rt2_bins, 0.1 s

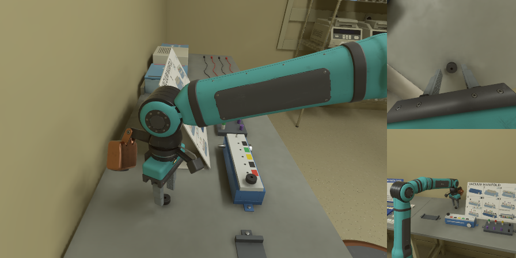R 685 -301 36, 0 0 -100, 63 78 0, 46. Base. Camera 745 104 468, -24 -82 -52, -97 25 6

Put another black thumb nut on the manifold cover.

0 128 128 125 128 128 128 147 128 128 128
